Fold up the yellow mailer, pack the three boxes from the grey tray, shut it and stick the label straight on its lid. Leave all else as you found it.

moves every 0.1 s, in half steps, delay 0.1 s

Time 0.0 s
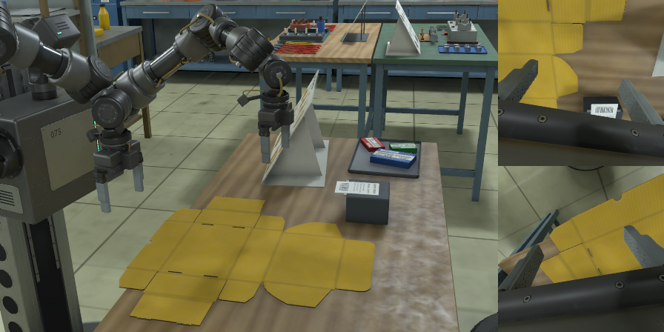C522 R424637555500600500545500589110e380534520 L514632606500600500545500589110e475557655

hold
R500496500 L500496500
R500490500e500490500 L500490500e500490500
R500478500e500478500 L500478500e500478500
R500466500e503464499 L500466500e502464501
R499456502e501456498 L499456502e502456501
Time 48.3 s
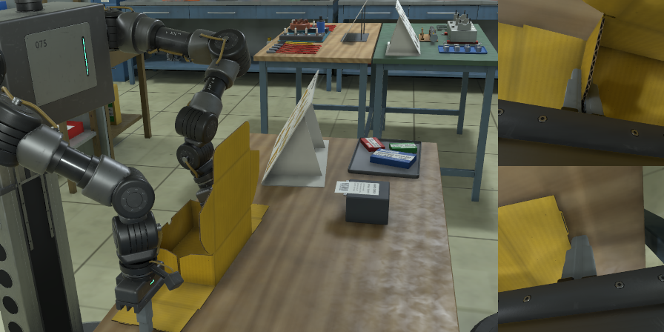C522 R445677487500600500467500406000e397569481 L485673586540591486467500406002e486571634

R506500516
R505498511499500497500
R504488508496500485500e476484482
R504476508493500471500
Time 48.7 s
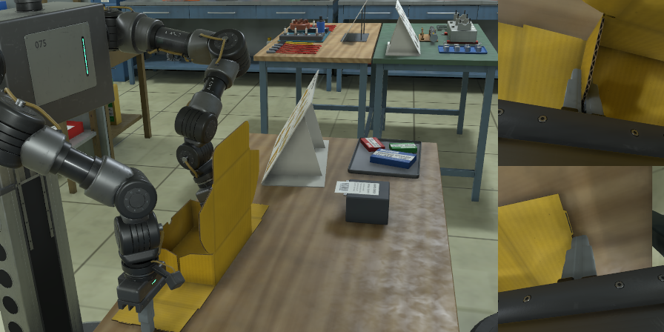C522 R445677488500600499466499406000e398569481 L485673586540590486467500406002e486571634

R503466509488500461500
R502462511488500456500
R504460515494500455500
R507458519502500458500
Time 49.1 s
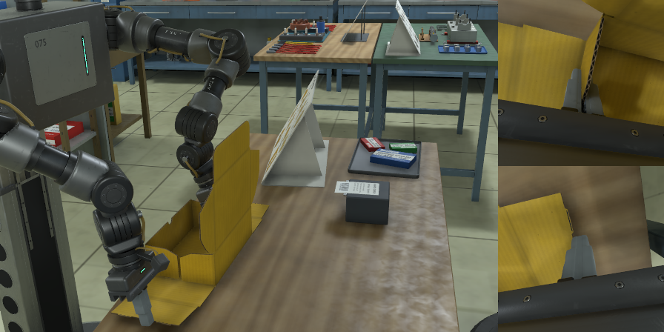C522 R445671489525596490466499406000e384566472 L485673587540590486467500406002e486571634

R510458528517502468500
R513462538532500478510
R518468548542498487508
R522478558545496489526
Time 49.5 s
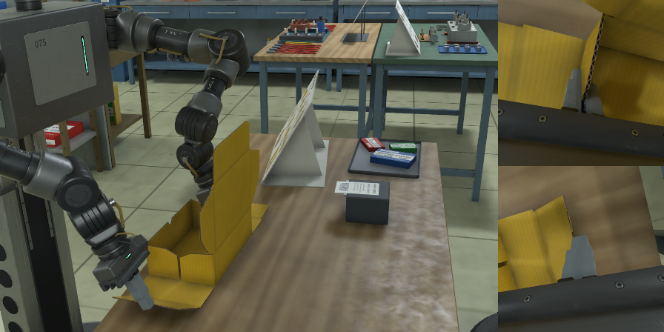C522 R447664493543590500466516407002e371565467 L485674587540591487468500405002e486571634

R521498562548496493500
R518508548547496495540e488526499
R515494539545496494500e487518498
R516472537544496491540
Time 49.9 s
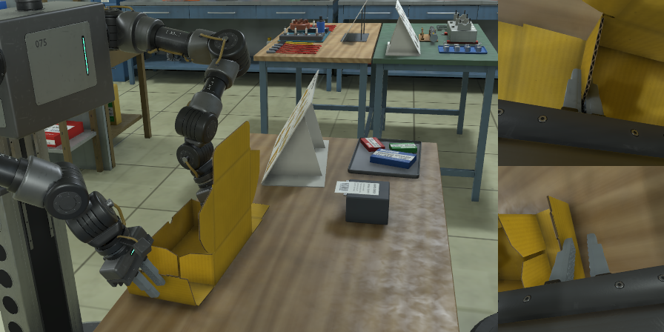C522 R450663503546585527469544416033e369569467 L485674587540591487468500405002e486571634

R520466549544496491530
R526472565542494492500
R531484583533494493500
R536492591
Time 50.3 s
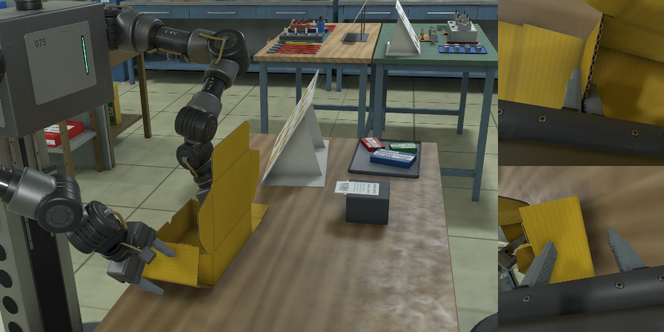C522 R454657513549571551475567430070e369574467 L485674587540590486468500405002e486571634

R533496587497502501500
R526498573475504505490e563482520
R518502553464506507500
R513506538458504508484
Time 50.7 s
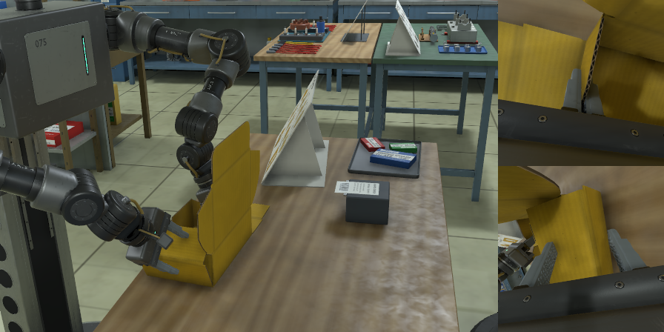C522 R459656527549571550475567430070e376575470 L485674587540591486467500405002e486571634

R508512520457504507500
R506518513457502507500
R503526507457502510500
R503530507459502511500
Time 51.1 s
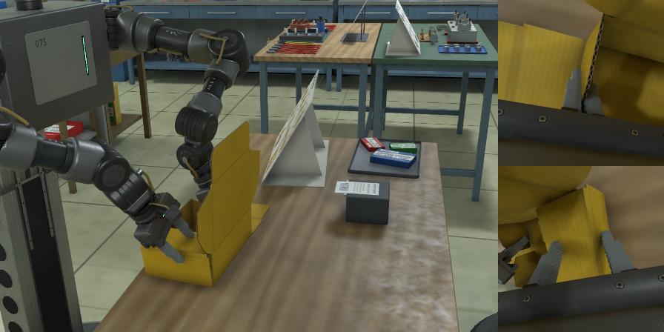C522 R461658533547584527470544415054e389569475 L485674587540591486467500406002e486571634

R502532504459502511500
R501534503461502512500
R501534503460500514500
R501534498462500513500
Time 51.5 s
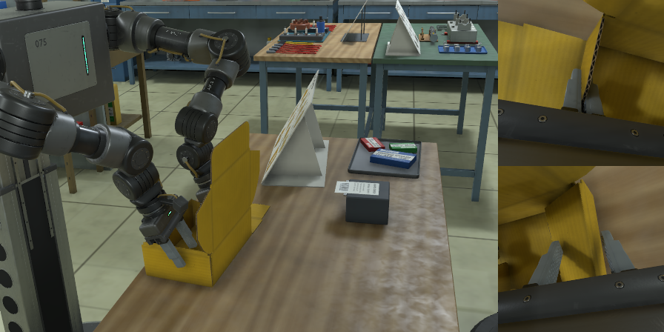C522 R462664534540592501466515407054e408568489 L485674586540591486467500406002e486571634

R505528482474500509500e546500550
R507518464
R504508464
R502504479
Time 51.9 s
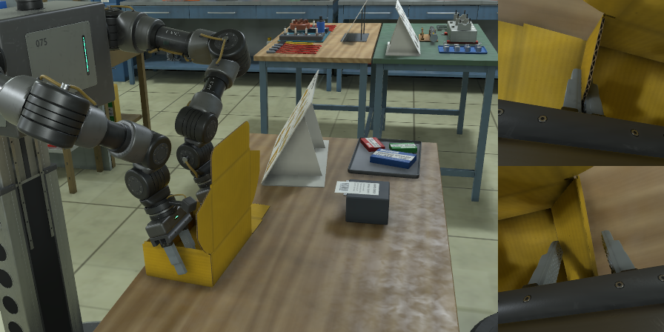C522 R462668531535593488466500406054e413568495 L485674587540590486467500406002e486571634

hold
R502502497498500499460
R502502497498500499460
R499502497500500500460
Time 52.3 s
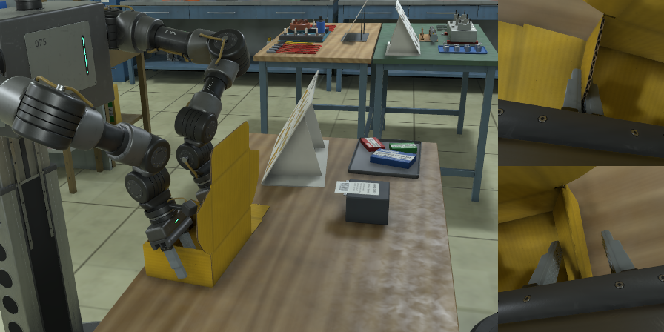C522 R463669529535593488466500406054e412568494 L485674586540590486467500406002e486571634

R497500493499502502465
R497500491
hold
R500502500
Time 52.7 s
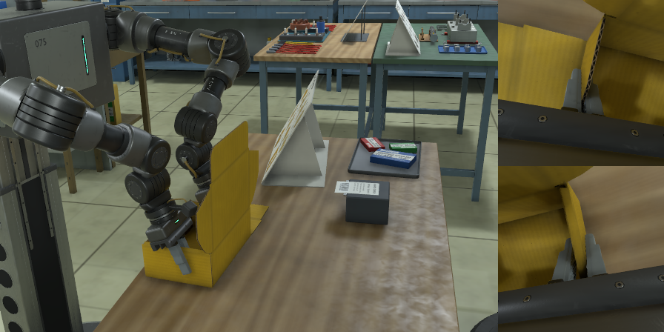C522 R463669529535593487466500406012e412568494 L485673586540590485466499406002e486571634

R500512500
R498526499500500500497
R497532498500500500497
R497540498500500500497
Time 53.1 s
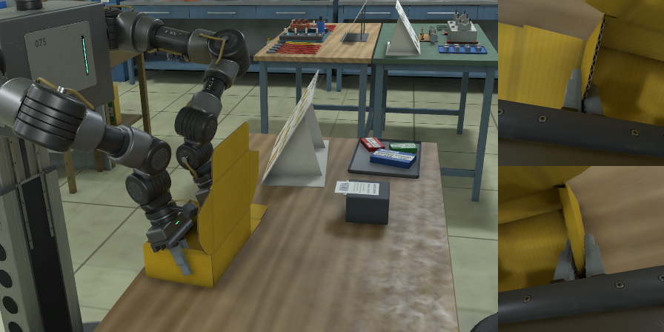C522 R463670529536593487466500406011e412569494 L485674586540591486467500406002e486571634

R498542499
R498540499
R498536499
hold
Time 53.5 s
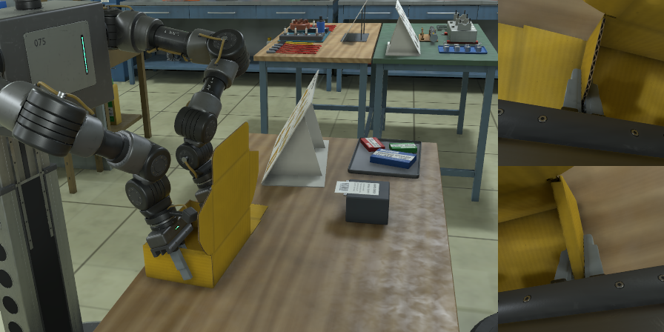C522 R463673529535593487466500406009e412572495 L485674586540591486467500406002e486571634

hold
hold
L507504500499500494524
hold
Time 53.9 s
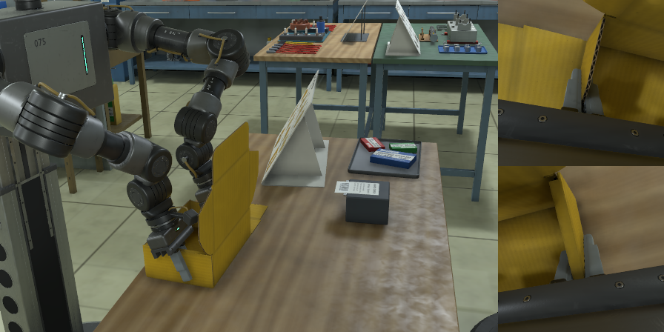C522 R462674529534593488466500406009e412572495 L485674586540591486467500406002e486571634

hold
hold
L501500498
L486470503
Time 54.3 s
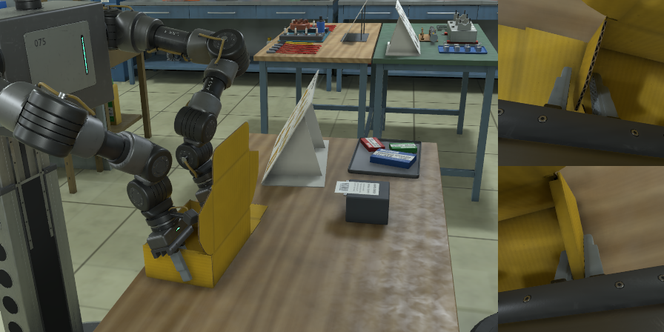C522 R462674529534593488466500406009e412572495 L485673587541590486467500406026e486571634

L468434508
L458406513
L462406518502500501492
L489430541504500508500
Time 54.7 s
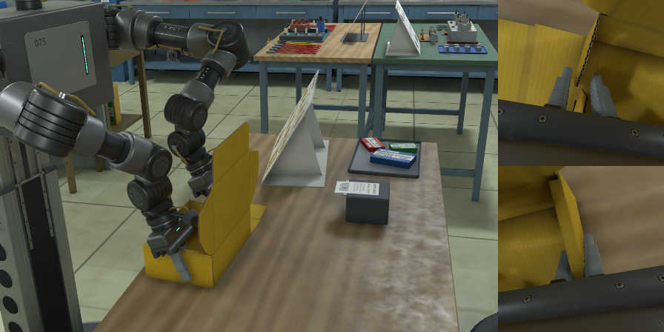C522 R462674529534593488466500406009e412572495 L479661589542589485467500406026e486560632

L523458566508500517487e534450583
L548478587509500526500e544464628
L556488593510500528500e538472641
L558498594510500528500e528484641
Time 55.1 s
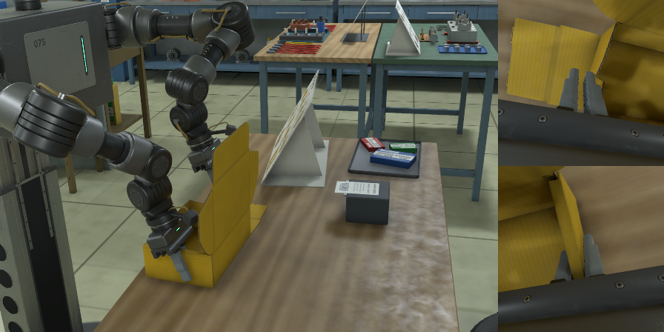C522 R462674529534593488466500406009e412572495 L481653599534593488467500406009e491554645

L556510590510502528491e517494626
L549530588512502529500
L543548584510500528500
L537566578510500528500
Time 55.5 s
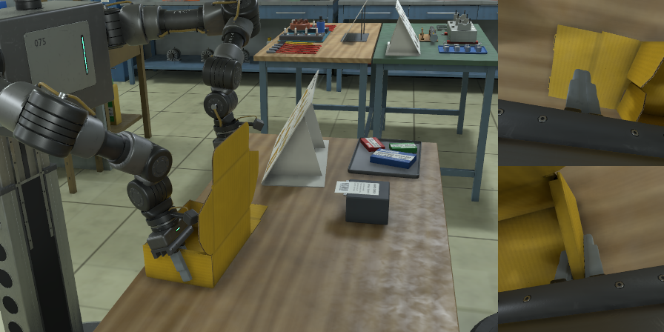C522 R462674529534593488466500406009e412572495 L491654617517598494466500406000e495552670

L531570569509500526500
L520550542506500516500
L509524518
hold
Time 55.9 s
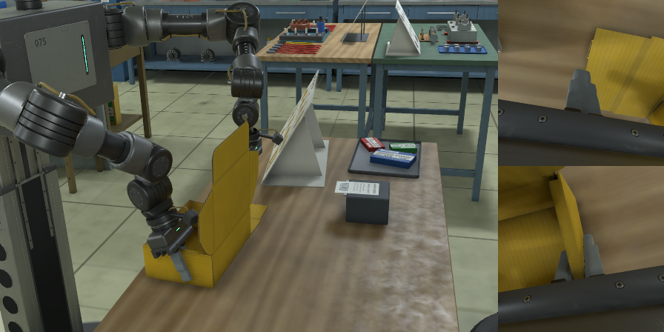C522 R462674529534593488466500406009e412572495 L496666631500600500466500406000e495560680

hold
hold
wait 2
L504504493
L507504493
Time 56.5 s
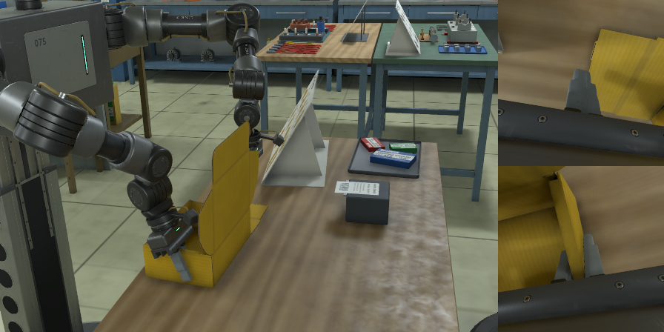C522 R462674529534593488466500406009e412572495 L496666631501600500466500406000e495560680

hold
hold
L502502497
hold
L501510498
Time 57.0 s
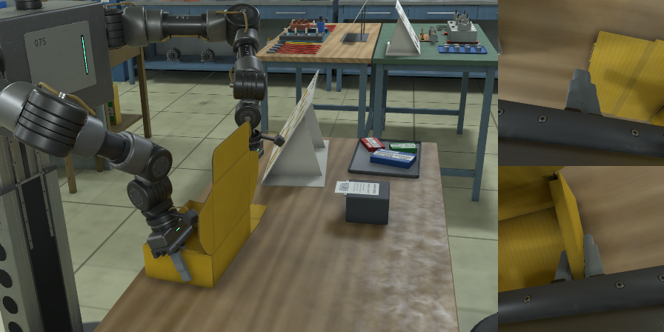C522 R462674529534593488466500406009e412572495 L497666631501600500466500406000e495560680

L497542501500498500500
L493570503502496501500
L493568500
L496542492500498500500
